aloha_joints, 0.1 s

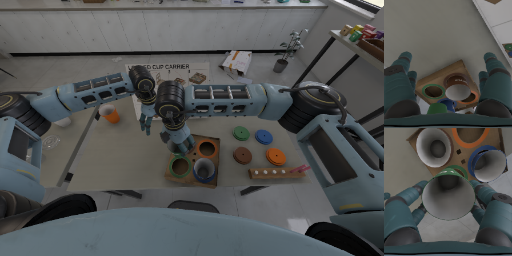R joints 86 4 -89 101 -95 91 42, 338 79 196, 0 0 -100, -57 -82 0, 61, tips 19 -37 131, 19 40 131, -19 39 131, -19 -37 131. L joints 78 51 -86 105 -99 87 19, 464 202 149, 0 0 -100, 81 -58 0, 112, tips 18 66 131, 19 -66 131, -19 -66 131, -19 66 131. Torso joints 738. Base. Head 6 56. Camera 124 8 632, 55 5 -83, 10 -100 0
[1.364, 0.884, -1.509, 1.831, -1.725, 1.512, 0.328, 1.00, 0.018, 0.066, 0.131, 0.019, -0.066, 0.131, -0.019, -0.066, 0.131, -0.019, 0.066, 0.131, 1.495, 0.072, -1.557, 1.771, -1.650, 1.591, 0.731, 0.54, 0.019, -0.037, 0.131, 0.019, 0.040, 0.131, -0.019, 0.039, 0.131, -0.019, -0.037, 0.131, 0.738, 0.000, 0.000, 0.000, 0.100, 0.980]

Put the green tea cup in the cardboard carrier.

[1.364, 0.883, -1.509, 1.832, -1.726, 1.512, 0.329, 1.00, 0.018, 0.066, 0.131, 0.019, -0.066, 0.132, -0.019, -0.066, 0.131, -0.019, 0.066, 0.131, 1.495, 0.074, -1.556, 1.773, -1.650, 1.591, 0.731, 0.41, 0.019, -0.031, 0.130, 0.019, 0.031, 0.130, -0.019, 0.029, 0.130, -0.019, -0.029, 0.130, 0.738, -0.019, 0.032, -0.111, 0.100, 0.980]
